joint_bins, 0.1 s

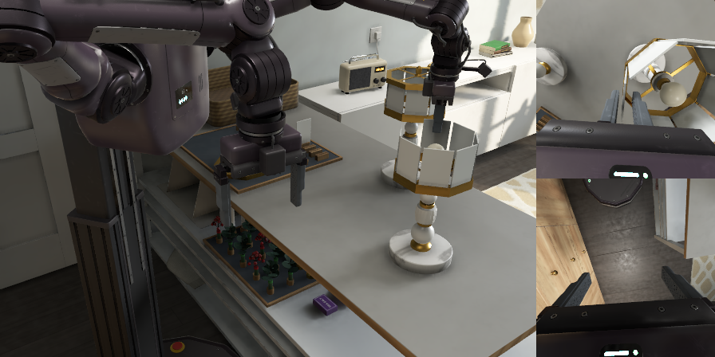R joints 160 54 -144 126 -77 33 -169, 384 -278 1160, 0 0 -100, 69 72 0, 110. L joints 111 29 -130 52 -77 32 -66, 626 345 1072, 0 0 -100, 6 -100 0, 20. Torso joints 805. Base. Camera 613 -943 1594, -27 83 -48, 95 31 -1

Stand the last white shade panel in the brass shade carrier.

128 128 128 128 128 128 128 255 133 128 126 126 122 131 123 46 128 128 128 128
